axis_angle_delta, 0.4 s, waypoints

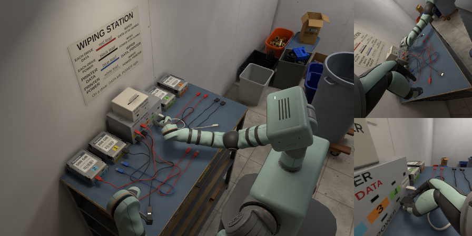R 677 -191 40, 77 -1 -64, 0 -100 3, 9, tips 17 24 104, 14 54 105, 5 38 53. L 416 314 233, 15 8 -99, -42 91 0, 11, tips 13 -23 104, 13 -56 105, 5 -37 62. Base. Camera 36 626 1132, 38 -59 -71, -84 -54 0

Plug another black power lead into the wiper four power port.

right position: 0.0 -0.1 -0.1; rotation: -0.08 0.98 0.17 0.1; gripper: 0.0; thumb: 0.0 0.8 -0.2; index: 0.0 -0.8 -0.2; middle: 0.0 0.0 0.0
left position: 0.0 0.0 0.0; rotation: 0.95 0.29 -0.10 0.1; thumb: 0.0 0.0 0.0; index: 0.0 0.0 0.0; middle: 0.0 0.0 0.0
base: 0.0 0.0 0.0
